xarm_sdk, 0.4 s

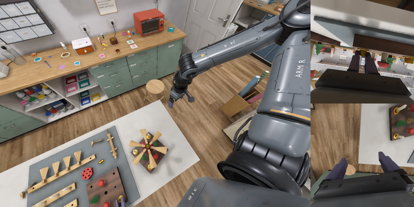R 370 -385 297, 0 0 -100, 0 100 0, 94. L 218 225 63, 86 -24 -46, 27 96 0, 20. Base. Camera 208 -47 862, 37 -35 -86, -69 -72 0
right.set_servo_cartesian([370.3, -384.8, 297.4, 179.8, 0.1, -180.0])
right.set_gripper_position(850)
left.set_servo_cartesian([217.8, 224.5, 62.8, 179.8, 62.7, 164.2])
left.set_gripper_position(177)
base.move(0.0, 0.0, 0.0)

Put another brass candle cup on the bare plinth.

right.set_servo_cartesian([370.4, -384.9, 297.4, 179.8, 0.1, -180.0])
left.set_servo_cartesian([217.8, 224.5, 62.8, 179.7, 62.7, 164.2])
left.set_gripper_position(313)
base.move(0.0, -0.1, 0.0)
